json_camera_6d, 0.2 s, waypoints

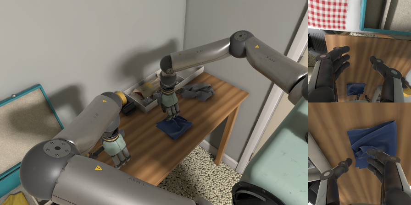R 70 55 1136, 4 72 69, 57 55 -61, 36, tips 0 -28 145, 23 26 147, 0 26 146, -23 26 147. L -153 214 869, -3 69 73, -71 -52 47, 49, tips 0 34 145, 23 -33 147, 0 -32 147, -23 -33 147. Base. Camera 886, -3 -72 -69
{"right": {"position": [0.070, 0.055, 1.136], "rotation": [0.822, -0.414, 0.391, 0.568, 0.552, -0.611], "gripper": 0.036, "thumb": [0.000, -0.028, 0.145], "index": [0.023, 0.026, 0.147], "middle": [0.000, 0.026, 0.146], "ring": [-0.023, 0.026, 0.147]}, "left": {"position": [-0.153, 0.214, 0.869], "rotation": [-0.701, 0.505, -0.503, -0.712, -0.525, 0.466], "gripper": 0.049, "thumb": [0.000, 0.034, 0.145], "index": [0.023, -0.033, 0.147], "middle": [0.000, -0.032, 0.147], "ring": [-0.023, -0.033, 0.147]}, "base": [0.000, 0.000, 0.000]}

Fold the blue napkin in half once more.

{"right": {"position": [0.070, 0.054, 1.134], "rotation": [0.869, -0.364, 0.336, 0.494, 0.584, -0.644], "gripper": 0.038, "thumb": [0.000, -0.029, 0.145], "index": [0.023, 0.027, 0.147], "middle": [0.000, 0.027, 0.146], "ring": [-0.023, 0.027, 0.147]}, "left": {"position": [-0.153, 0.214, 0.869], "rotation": [-0.701, 0.505, -0.503, -0.712, -0.525, 0.466], "gripper": 0.049, "thumb": [0.000, 0.035, 0.145], "index": [0.023, -0.033, 0.147], "middle": [0.000, -0.033, 0.147], "ring": [-0.023, -0.033, 0.147]}, "base": [0.000, 0.000, 0.000]}
